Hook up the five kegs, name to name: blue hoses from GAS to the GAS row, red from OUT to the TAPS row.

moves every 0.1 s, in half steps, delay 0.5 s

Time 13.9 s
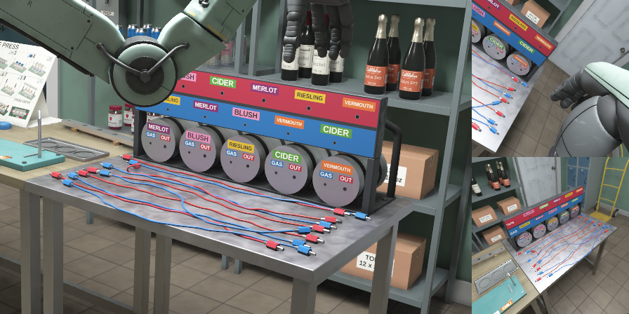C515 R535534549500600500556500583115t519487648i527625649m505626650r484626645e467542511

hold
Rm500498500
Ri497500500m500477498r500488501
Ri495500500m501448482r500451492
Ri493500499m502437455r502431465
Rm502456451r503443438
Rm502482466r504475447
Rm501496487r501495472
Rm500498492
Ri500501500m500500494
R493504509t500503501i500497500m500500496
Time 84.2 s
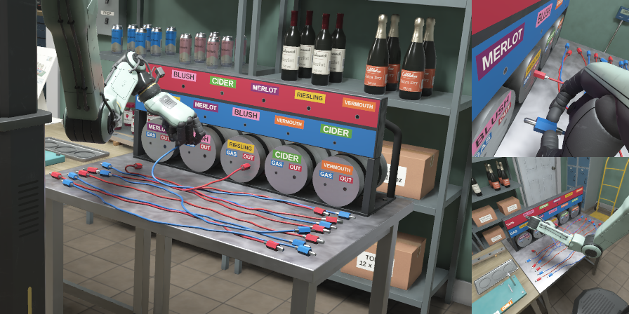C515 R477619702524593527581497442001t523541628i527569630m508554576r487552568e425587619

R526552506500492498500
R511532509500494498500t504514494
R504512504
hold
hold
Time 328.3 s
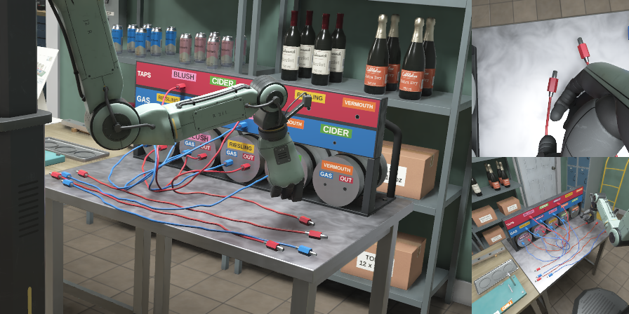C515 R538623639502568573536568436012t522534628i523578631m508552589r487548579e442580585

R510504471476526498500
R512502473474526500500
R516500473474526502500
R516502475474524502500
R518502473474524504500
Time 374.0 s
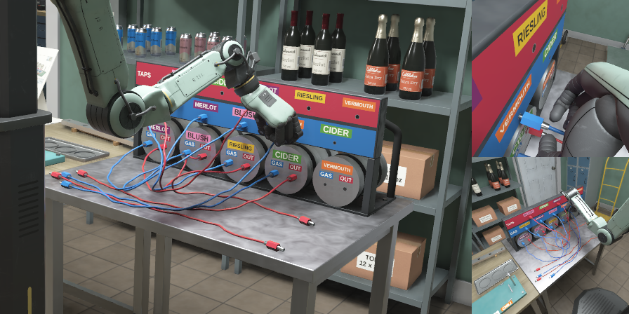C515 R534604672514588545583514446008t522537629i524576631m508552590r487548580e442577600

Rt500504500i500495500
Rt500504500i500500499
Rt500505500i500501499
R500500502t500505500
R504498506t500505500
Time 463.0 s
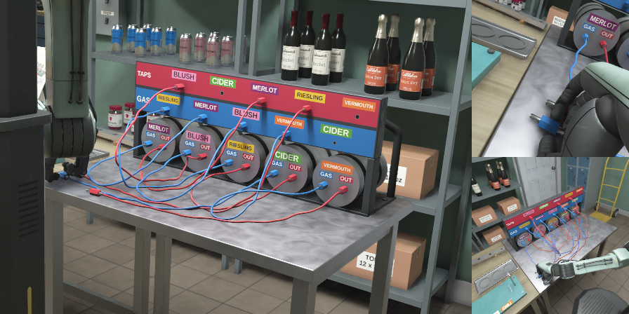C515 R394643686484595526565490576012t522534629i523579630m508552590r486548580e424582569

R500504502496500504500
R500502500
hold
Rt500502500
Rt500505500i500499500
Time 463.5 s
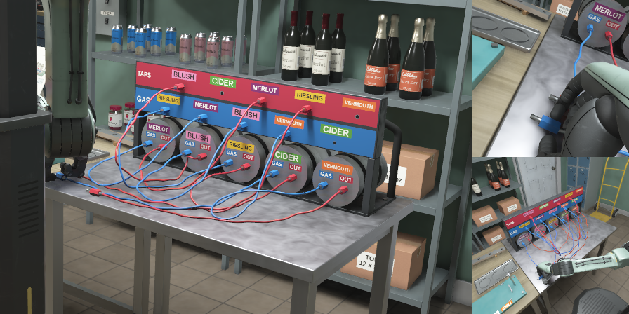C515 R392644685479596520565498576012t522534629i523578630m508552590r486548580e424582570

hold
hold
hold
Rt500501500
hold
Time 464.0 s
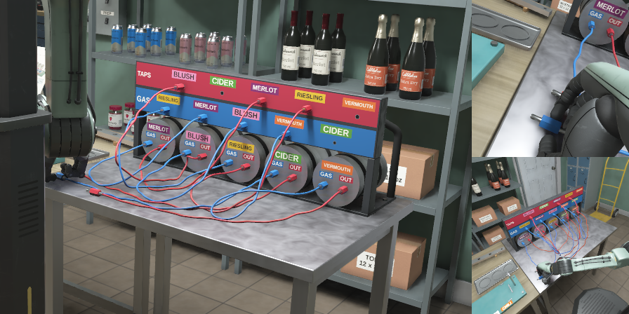C515 R392644685478596519565500576011t522535629i523579631m508552590r486548580e423582570

Rt500501500
Rt500501500
Rt500501500
Rt500502500
Rt500502500
Rt500502500
Rt500502500
Rt500502500
Rt500502500
Rt500502500
Rt500502500
Rt500502500
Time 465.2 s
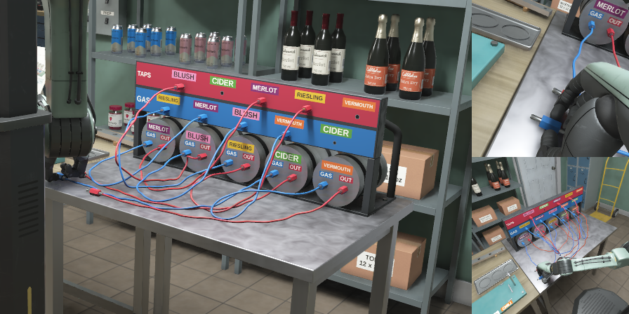C515 R392644685478596519565500576003t522543629i523578631m508552590r486548580e423582570

Rt500498499
Rt500501498i501496498m500500498r500500498
Rm500500496r500500497
R500498500r500500496
R500490500m500500496r500500496
R500480500m500500496
R500474500r500501498
R500476500r500501498
R500486500
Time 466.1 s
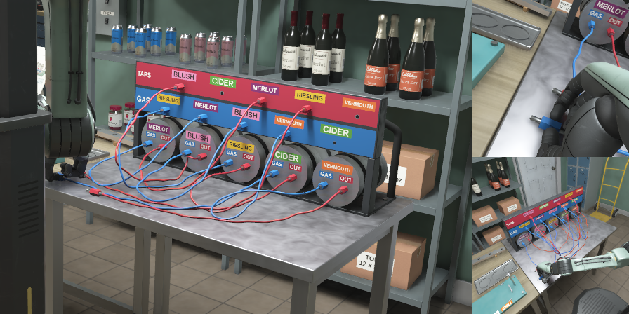C515 R392644685478596519565500576001t522544628i524576630m508552588r486548578e423582570

R500496500i500498500
hold
hold
R500482500t500502499r500500501
R500460500
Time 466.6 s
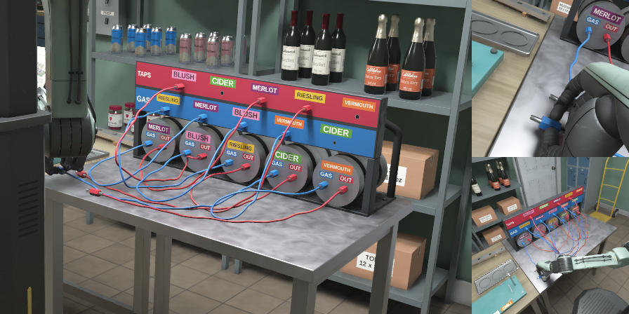C515 R392639685478596519565500576001t522544628i524576630m508552583r486549574e424582570

R500438500498498502500
R502422500m500500501
R510414499498502502500
R520414496498504504500
R541418489498510504500t501502499r500500501
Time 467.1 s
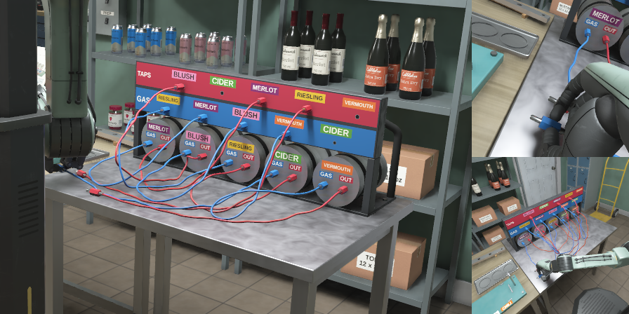C515 R392637685478596519565500576001t522544628i524576630m508552583r486549573e424582570

R559424485496516502500m500500501
R576436480496520502500i500497499
R586448479498522500500t500503499
R592454477498524500500m500500499
R594456475498526502500t501504498i501496498r500500499
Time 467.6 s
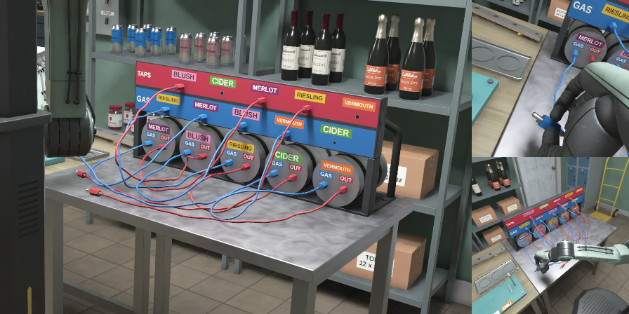C515 R394616684476595518566502575000t522545628i524576630m508552583r486550574e423582571

R596458476498526502500t501505498i501495498m500500498
R598460478496526502500r500500498
R598464478498526502500t500506497i501494497
R598466478498524502500t500507497i501493497m500501499
R600466476498524502500m500501498r500501499
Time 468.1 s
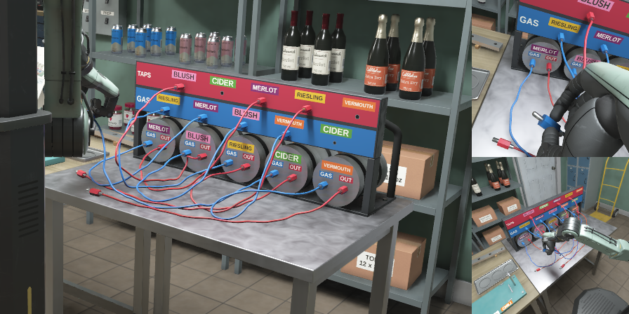C515 R415598679478595520578505562000t523545628i524575630m508552584r486550575e422582570

R600470476498526502500t501508496i501492497
R602474476500526502500t501509496r500501498
R602478478500526504500i501491496m500500499
R604482476500526504500t502510495i502490495m500500498
R606486476500524504500
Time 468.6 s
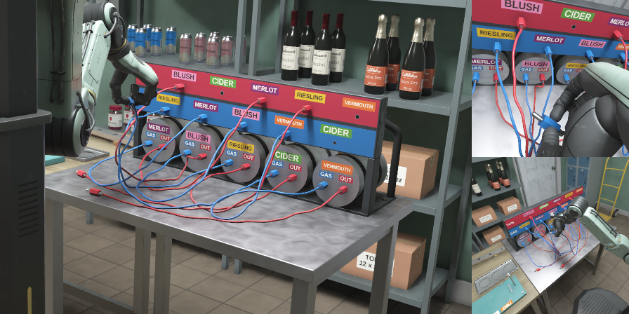C515 R441587673479595524590509542000t523545628i524575630m508553582r486550573e420582573

R606490476502524504500t502511494i502489495r500500499
R606492476502526504500
R604496474502528504500t501512493i502488494m500500498r500501498
R604500474502528502500
R604504474502528502500
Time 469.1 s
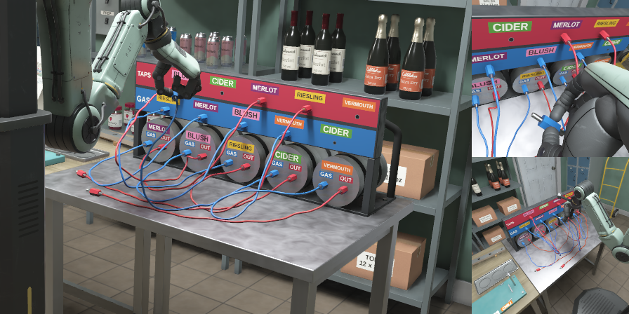C515 R472580665481594529597515518000t523546628i524575630m508553579r486551570e425582585

R602508474502530502500
R603512472502532500500
R603514472502532500500
R601516472502532500500
R601520472502534500500
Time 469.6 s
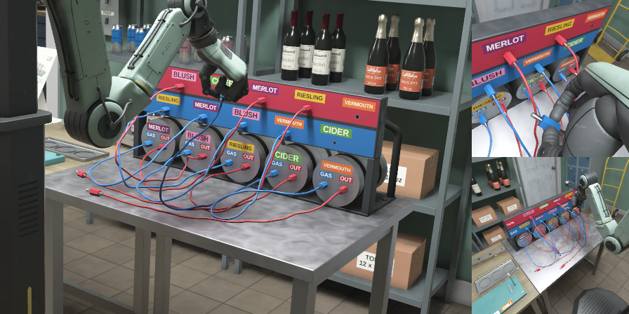C515 R498578660483592535598519497000t523546628i524575630m508553577r486552568e434580591

R600524474502536498500
R598528476502534498500
R592538483502530498500
R583552497502524500500
R565562515502512500500
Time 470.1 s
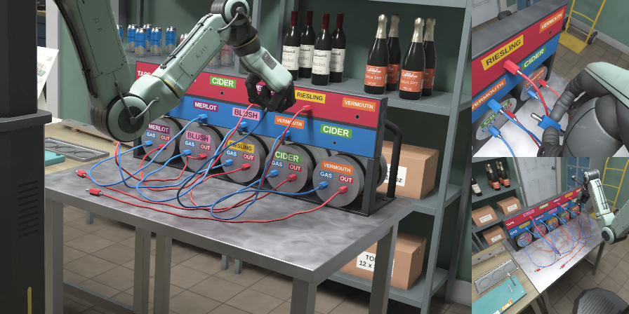C515 R526581652491591541593523470000t523546628i524575630m508553577r486552568e447577595

R546566530502502500500
R528558530502498502500
R516540525502498500500
R505522512
R500508504
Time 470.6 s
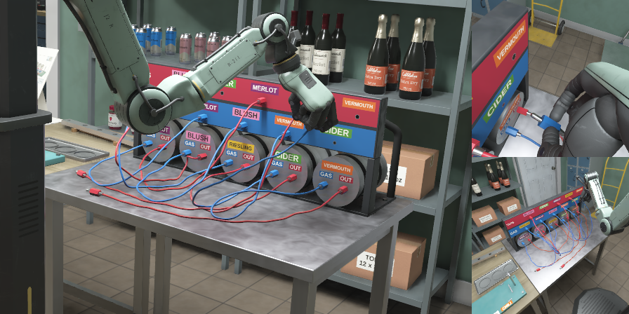C515 R552591647502590544581525446000t523546628i524575630m508553577r486552568e458573598

Rt502511495i502489495m500501499r500500499
Rt501507497i501493497
Rt501505498i501495498
hold
hold
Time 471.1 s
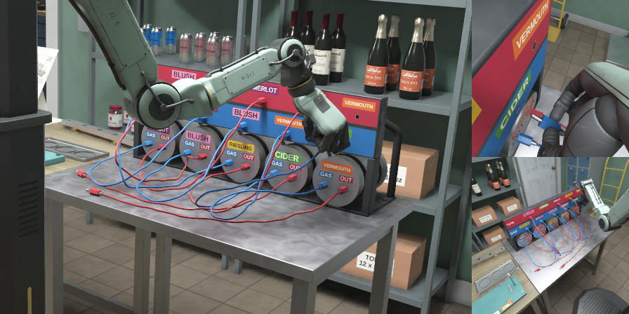C515 R560603654500589546581527447000t522546628i524575630m508553576r486552568e461571600

R502500502498496502500
R506502502496494504500
R508502505496492504500
R508502505496492504500
R508500505494492504500
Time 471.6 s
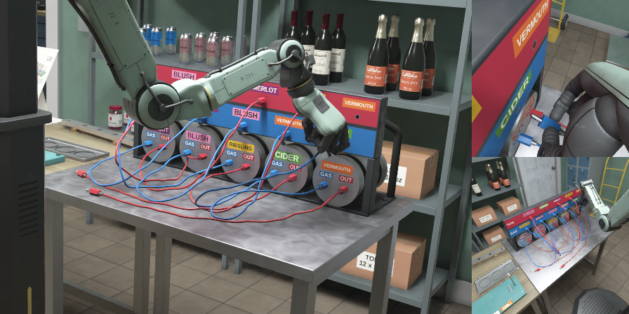C515 R560603654501589546581527447000t523546628i524575631m508554576r486552567e461571600

R508502505494492504500
R508500507496494504500
R508502507496496504500
R507500509
R507500511
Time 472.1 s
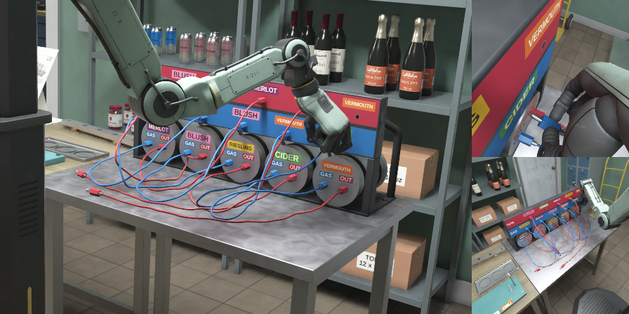C515 R561604655496590543583527451000t523546628i524575631m508554576r486552567e464569601

R505498510
R505498510
R504500506
Rt501506497i501494497
Rt502507496i501492496
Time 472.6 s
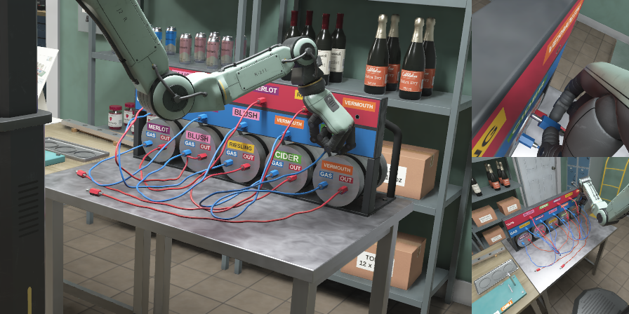C515 R563604656491592538584528454000t523546628i524575631m508554576r486552567e468566604

Rt502509496i501491496
Rt502512494i502488494
R500496502502500498500t503514493i503486493
R500494504504504498500t503515492i503485492
R502494504504506498500
R502494504504506496500
R500494504504504496500
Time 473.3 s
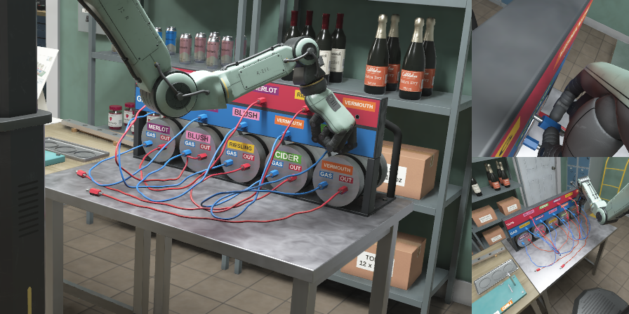C515 R564604658491592538584528454000t522546628i524575631m508554576r486552567e469565605

R502492506504504496500
R502492506504506496500
R502492506504506496500
R504490506504506496500
R505490508504504496500
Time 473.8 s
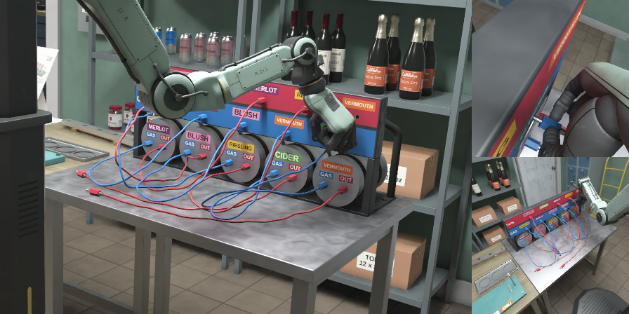C515 R564604658494591541583528451000t522547628i524575631m508554576r486552567e468566604

R509492513506502494500
R511492515506502494500
R507494511
hold
hold
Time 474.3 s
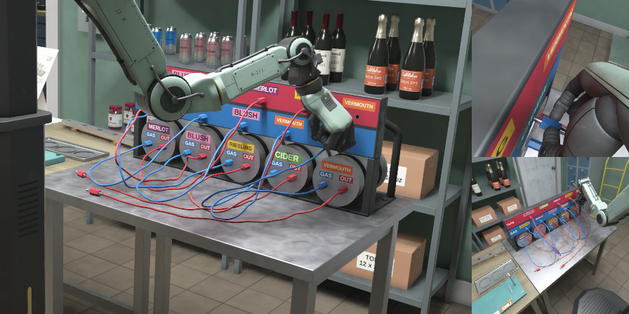C515 R564603658498589545581528448000t522547628i524575631m508554576r486552567e466567604

R504498504t502507496i501492496
R500500502t500501500i500499500
R500502500t500499500i500501500
R500502498
R495504490502500498500t500498500i500501500
R489508481504502496500i500502500
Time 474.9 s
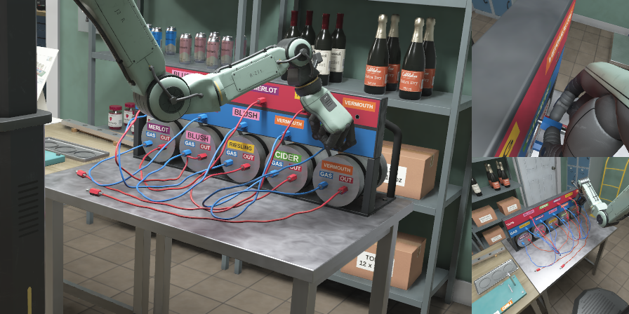C515 R565603660501588547580528447000t521547628i524575631m508554576r486552567e466568604

R486508475506502496500t500494501i499505500m500500501r500500501
R488506475506502498500t500489500m500499506r500498505
R493504483i500502500m500499507r500497508
Rt501495500i500499500m500500507r500497508
R500500500500500498500i500498499m500500507r500499506
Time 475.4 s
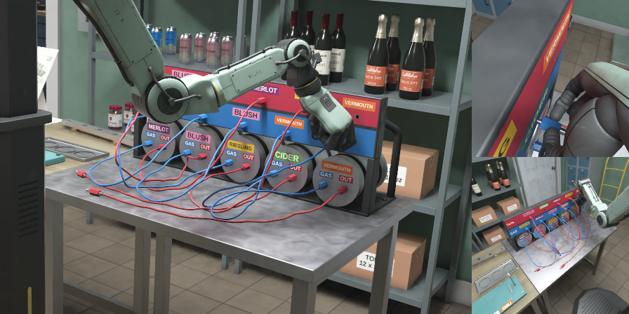C515 R564603659502588548581527448001t521545628i523577631m508554576r486552567e464569602

Rt500501500m500499507r500500505
R500500500500500500500t500505500i501495500
Rt500504500
Ri500495500
Rt500501500i500495500
